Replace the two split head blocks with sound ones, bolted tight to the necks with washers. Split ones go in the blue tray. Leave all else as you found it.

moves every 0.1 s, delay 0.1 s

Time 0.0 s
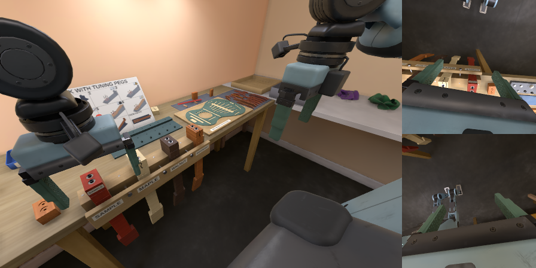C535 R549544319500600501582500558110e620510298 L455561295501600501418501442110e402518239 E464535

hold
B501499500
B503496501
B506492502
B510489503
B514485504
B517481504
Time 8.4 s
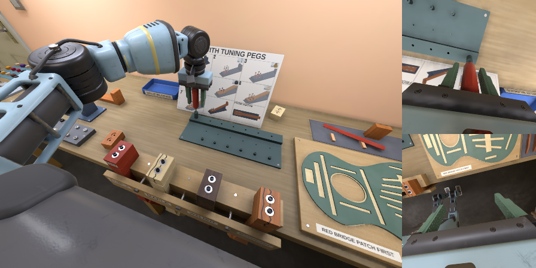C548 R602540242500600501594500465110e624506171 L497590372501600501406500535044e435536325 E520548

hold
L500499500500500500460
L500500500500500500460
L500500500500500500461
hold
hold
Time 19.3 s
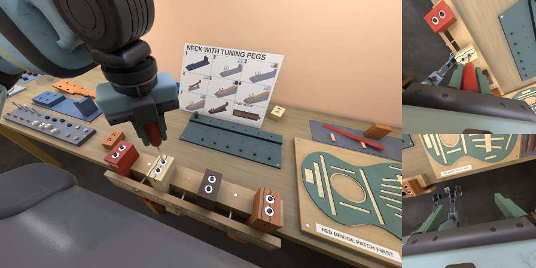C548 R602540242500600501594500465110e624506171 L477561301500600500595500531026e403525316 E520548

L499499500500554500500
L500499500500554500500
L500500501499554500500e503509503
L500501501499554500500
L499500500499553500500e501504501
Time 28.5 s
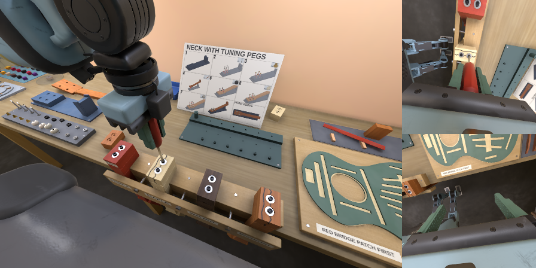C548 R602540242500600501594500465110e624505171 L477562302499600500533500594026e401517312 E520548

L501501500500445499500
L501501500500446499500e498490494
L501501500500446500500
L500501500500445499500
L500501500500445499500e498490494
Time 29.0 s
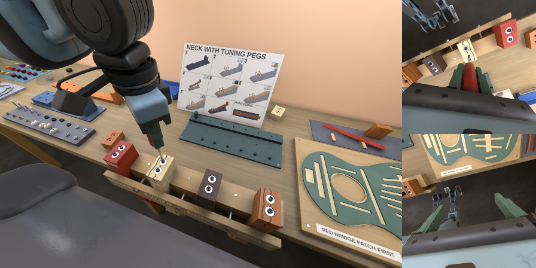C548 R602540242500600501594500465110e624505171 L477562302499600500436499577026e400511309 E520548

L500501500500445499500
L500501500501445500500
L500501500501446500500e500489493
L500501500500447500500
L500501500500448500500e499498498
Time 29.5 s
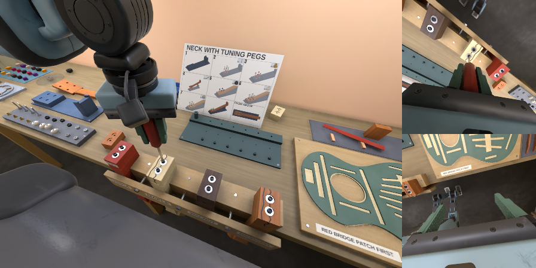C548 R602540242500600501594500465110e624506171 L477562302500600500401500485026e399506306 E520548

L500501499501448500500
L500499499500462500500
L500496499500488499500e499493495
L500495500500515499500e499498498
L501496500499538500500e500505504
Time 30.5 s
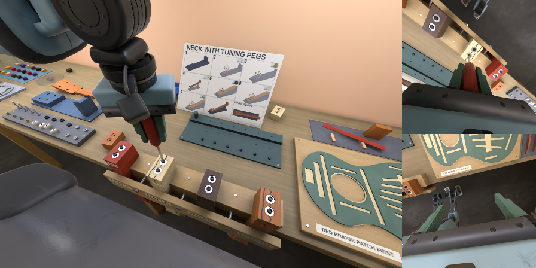C548 R602540242500600501594500465110e624506171 L477561302500600500400500501026e399508307 E520548

L501500500500553500500
L500500500500554500500e502509505
L500500499500554500500
L500499499500554500500
L500500500499553501500e503508505
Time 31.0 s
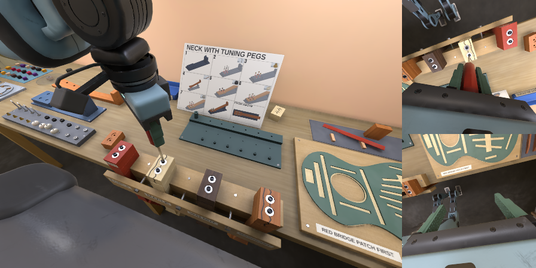C548 R602540242500600501594500465110e624506171 L477561302500600500448500585026e400513310 E520548

L500500500499553501500
L500500499500554500500
L500500499500554500500e502510505
L499500500499554500500
L500500500499554500500e502510504
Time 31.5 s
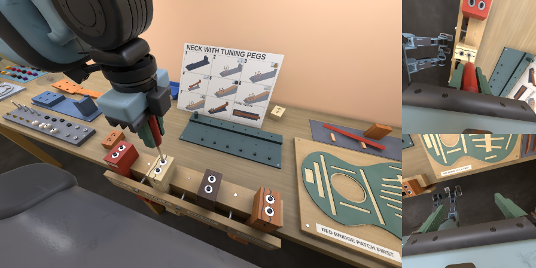C548 R602540242500600501594500465110e624506171 L477561302500600500544500590026e401519313 E520548

L500500500500554500500
L500499500500554500500e502509504
L499500500499553500500
L499500500499553500500e501509503
L499500500500554500500
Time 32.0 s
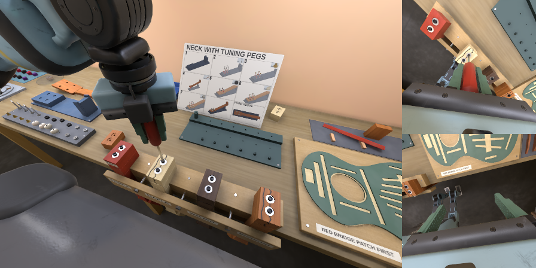C548 R602540242500600501594500465110e624506171 L477561302500600500599500511026e403524315 E520548

L500499500500554500500e504507503
L500500500500554501500
L500500501499554500500
L500501501499553500500e503510503
L500501500500542500500
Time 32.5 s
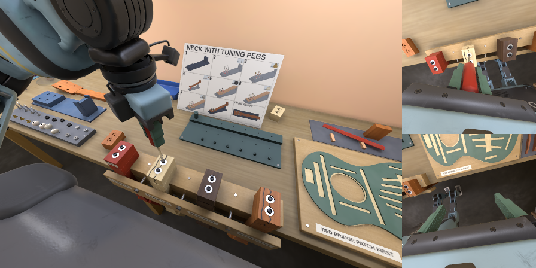C548 R602540242500600501594500465110e624506171 L476561302500600500563500422026e404530317 E520548

L500502499500521500500e500500500
L500503500
L500504500
hold
L500505500
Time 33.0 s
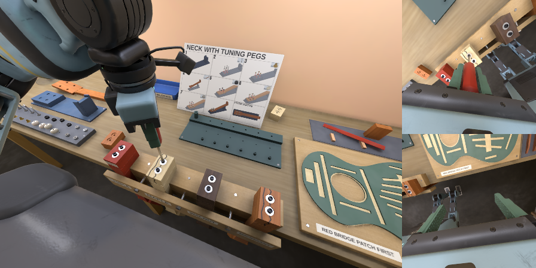C548 R602540242500600501594500465110e624506171 L476561302500600500528500404026e405531318 E520548

hold
hold
L500502500
L500499500
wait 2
L499502500
L499505500
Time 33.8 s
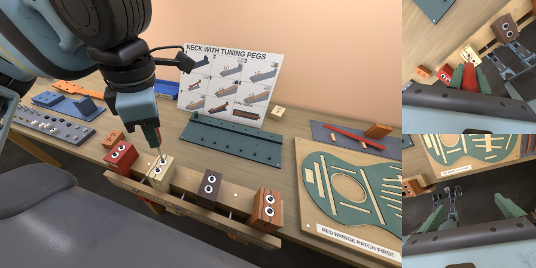C548 R602540242500600501594500465110e624505171 L476561302500600500529500404026e405530317 E520548

hold
hold
Re500500499 L500502500500478501500e495484495
L501501500500456501500
L500501500500447500500e494485494
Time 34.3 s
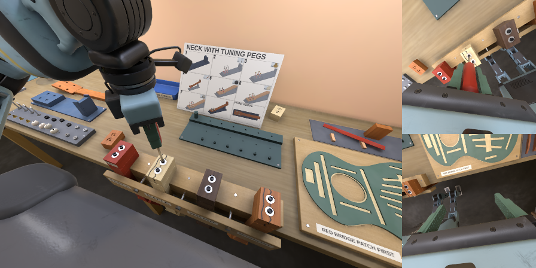C548 R602540242500600501594500465110e624505171 L476561302500600500549500413026e403528317 E520548

L500501500500447500500
L500501499501447500500
L501501499501446500500e499488496
L501501500500447500500
L501501500500447500500
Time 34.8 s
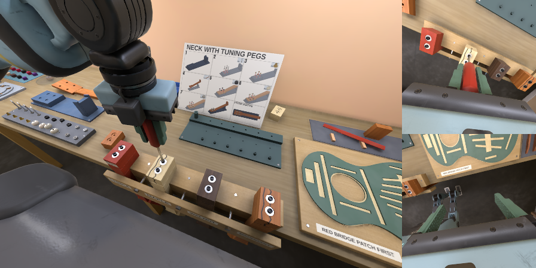C548 R602540242500600501594500465110e624506171 L477562302500600501600500493026e402522314 E520548

L501501500500447500500e499490496
L501501500500447500500
L501501500500446499500
L501501500500447499500e497491495
L501501500500447499500
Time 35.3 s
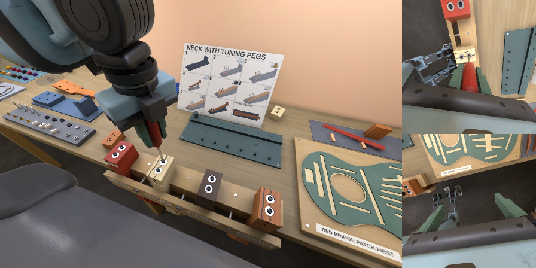C548 R602540242500600501594500465110e624505171 L477562302500600500560500580026e401517312 E520548

L501501500501447500500
L501501500501448500500
L500501500500447499500
L500501500500447499500
L500501500500447499500e498491494
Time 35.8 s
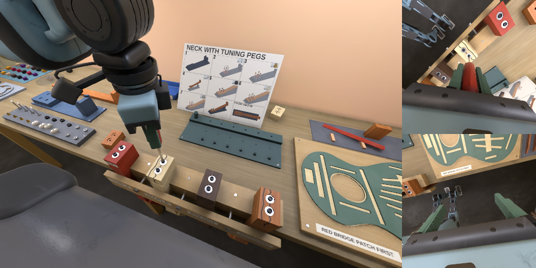C548 R602540242500600501594500465110e624505171 L477562302500600500466500594026e400513310 E520548

L501501500500447500500
L501501500500447500500
L500501500501448500500
L500501500501447499500e498500499
L500501500501447499500
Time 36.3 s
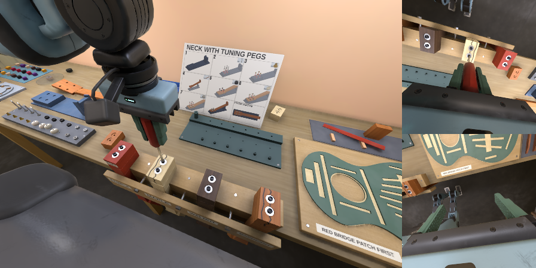C548 R602540242500600501594500465110e624505171 L477561302499600500403499523026e400508308 E520548

L500501500500447499500
L500501500500447500500e499503501
L500501499500448500500
L500501499501447500500
L500501499501451500500
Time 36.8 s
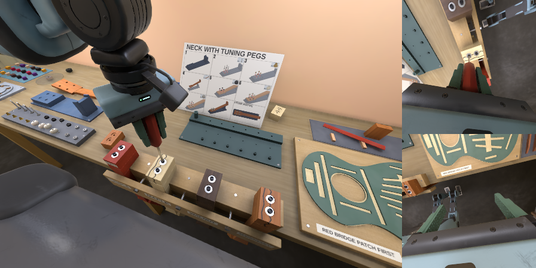C548 R602540242500600501594500465110e624505171 L476561302500600500427500431026e399508307 E520548

L500501499500470500500
L500501500499489500500
hold
hold
L500498499500507500500
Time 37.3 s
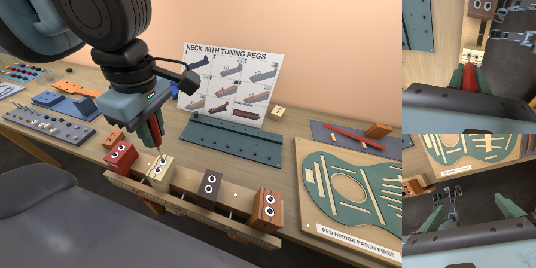C548 R602540242500600501594500465110e624505171 L476561302500600500458500409026e399506306 E520548

L500494499500515500500
L500494499499526500500e501511507
L500497500499536500500
L499499500500541500500
L500499499500542500500
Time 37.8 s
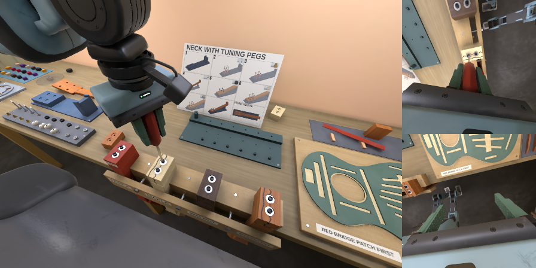C548 R602540242500600501594500465110e624505171 L476560302500600500423500436026e400510308 E520548

L500500498499542500500
L500500498499542500500e500506503
L500500499500542500500
L500499499500542500500e500503502
L500500498499542500500
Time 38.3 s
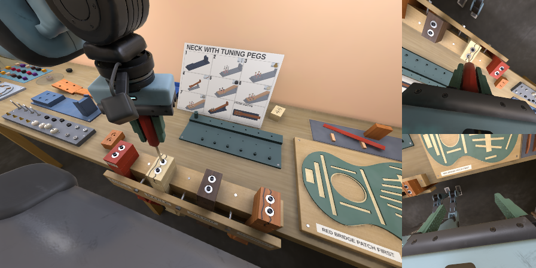C548 R602540242500600501594500465110e624505171 L476559301500600500401500510026e400514310 E520548

L500500498499542500500e501504502
L499500498500542500500
L499500498500542500500
L500500498500542500500
L500500499499542500500
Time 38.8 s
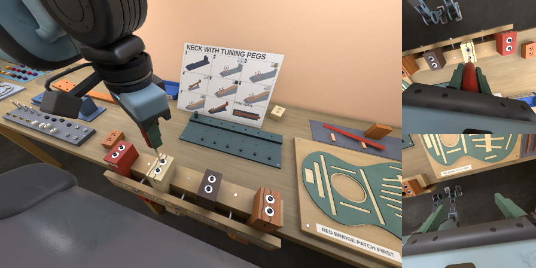C548 R602540242500600501594500465110e624505171 L476559300500600500437500578026e400517312 E520548

L500500499499542501500e502504503
L500500498500542501500
L500499497500542500500
L499500498499542500500
L499500498499542500500
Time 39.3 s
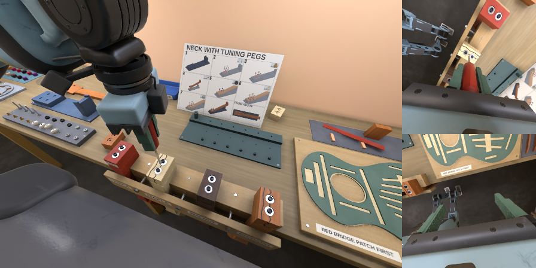C548 R602540242500600501594500465110e624505171 L476560299500600500511500599026e402521314 E520548

L499500498500543500500e502507503
L499500498500543500500
L499500498500542500500
L499500499500542500500e501504501
L499499499499542500500e501501500
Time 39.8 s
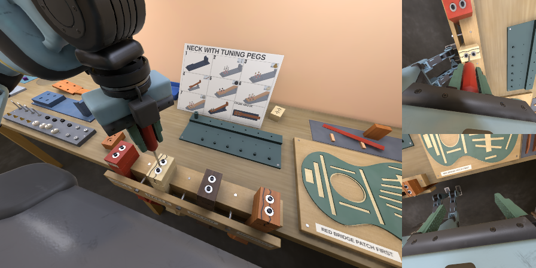C548 R602540242500600501594500465110e624506171 L475560298500600500579500561026e403526316 E520548

L499499498499542500500e499496498
L499500498500542500500e498496498
L499500498500542500500
L499500498499542500500e500499499
L499500499499542500500e497497498
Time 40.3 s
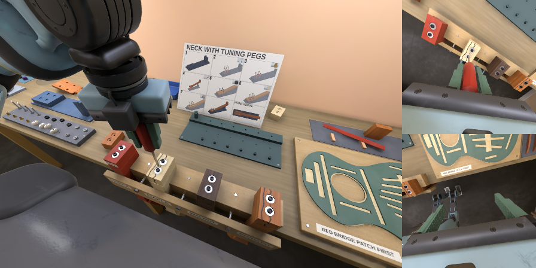C548 R602540242500600501594500465110e624505171 L475559297500600500599500487026e403526316 E520548

L499500499500542500500
L499500499500543500500e501503501
L499500499500542500500e498496498
L499499499500542500500
L499500499499542500500
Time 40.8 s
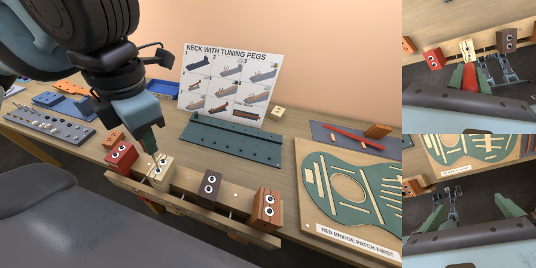C548 R602540242500600501594500465110e624506171 L474560296500600500560500420026e402526315 E520548

L499500499499542501500e503507503
L500500499500540500500
L500503499500525500500
L500508499
L500508500
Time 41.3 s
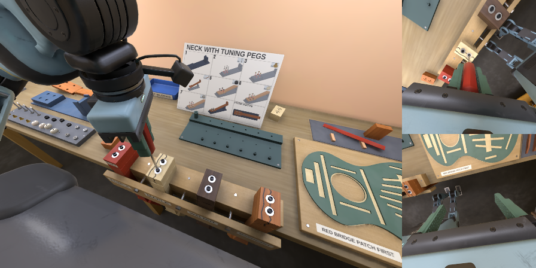C548 R602540242500600501594500465110e624505171 L474561296500600500503500400026e403529317 E520548

L500505501500496500500
L500503500500477500500
L500502499501456500500e495492497
L500502499501446500500
L500502500500444500500e495488495
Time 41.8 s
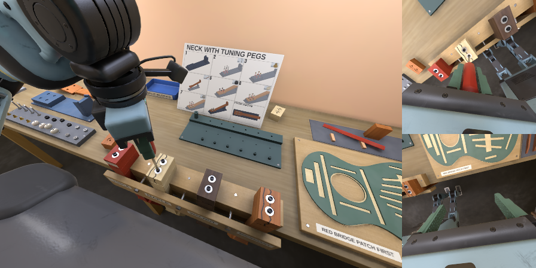C548 R602540242500600501594500465110e624505171 L474562296500600500544500410026e403529316 E520548

L500502500500444500500
L500502499501447500500
L500502499500467500500
hold
hold
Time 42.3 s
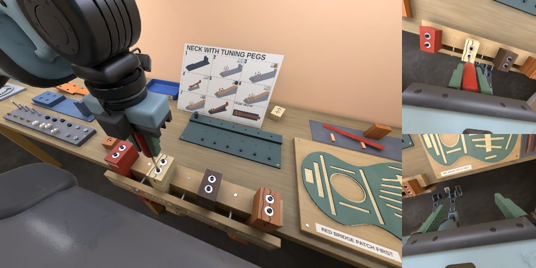C548 R602540242500600501594500465110e624506171 L474563296500600500595500470026e401524315 E520548

hold
L500502500500478500500e498494497
L501501500500456500500
L501501500500447500500
L501501500500447500500e497488495
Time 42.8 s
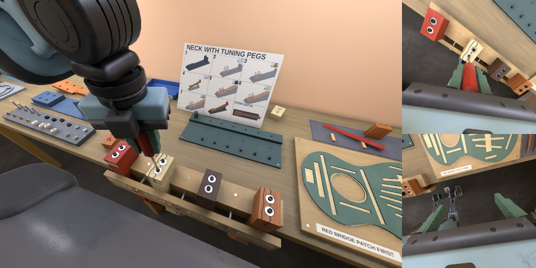C548 R602540242500600501594500465110e624505171 L474562296500600500599500511026e400522313 E520548

L501501500500447500500
L501501499501447500500
L501501500501447500500e497491496
L501501500500447499500
L500501500500447499500e496491494
